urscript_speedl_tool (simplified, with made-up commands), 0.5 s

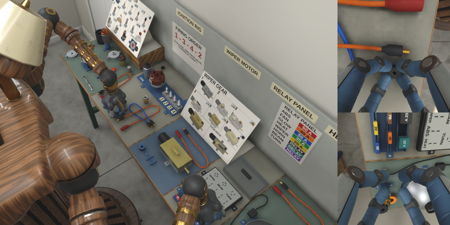R 141 1179 405, 24 97 -1, 96 -24 -17, 30, tips 0 -25 179, 25 0 179, 0 25 179, -25 0 179. L -312 1318 1046, 0 100 0, -16 0 -99, 18, tips 0 19 178, 18 0 179, 0 -19 178, -20 0 178. Base. Camera 1338, -1 78 62, 100 1 0

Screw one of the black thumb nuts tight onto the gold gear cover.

right: speedl(in_tool([0.000, 0.000, 0.000, 0.00, 0.00, 0.00]), a=5)
right: rq_move(216)
right: set_thumb([0.000, 0.000, 0.000])
right: set_index([0.000, 0.000, 0.000])
right: set_middle([0.000, 0.000, 0.000])
right: set_ring([0.000, 0.000, 0.000])
left: speedl(in_tool([0.003, 0.002, -0.024, 0.00, 0.00, -0.03]), a=5)
left: rq_move(250)
left: set_thumb([0.000, 0.000, 0.000])
left: set_index([0.000, 0.000, 0.000])
left: set_middle([0.000, 0.000, 0.000])
left: set_ring([0.000, 0.000, 0.000])
set_base([0.000, 0.000, 0.000])
